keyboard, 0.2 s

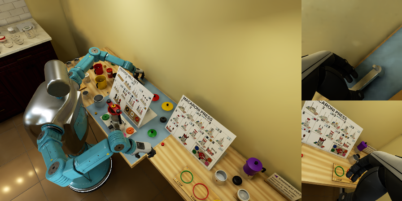R -37 875 418, 0 100 -1, 99 0 17, 36, tips 15 21 125, 24 72 126, 7 73 125. L -105 1166 1306, 0 100 0, -75 0 -66, 28, tips 15 -25 124, 24 -68 125, 6 -69 125. Base. Camera 1199, 0 75 67, 100 0 0

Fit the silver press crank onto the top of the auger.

L> f7 x8 thumb 0 -2 0 index 0 2 0 middle 0 2 0
